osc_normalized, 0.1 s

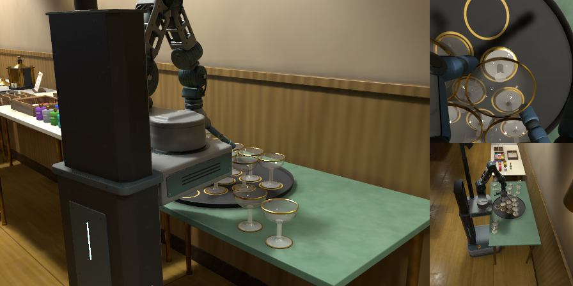R 348 201 804, 0 0 -100, 60 80 0, 81, tips 0 -51 157, 130 0 132, 0 49 158, -130 0 132. Base. Camera -729 -753 1227, 75 61 -26, 62 -78 -2

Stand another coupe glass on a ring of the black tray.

[0.001, 0.002, -0.002, 0.000, 0.000, 0.000, 0.17, 0.000, 0.000, 0.000, 0.000, 0.000, 0.000, 0.000, 0.000, 0.000, 0.000, 0.000, 0.000, 0.000, 0.000, 0.000]
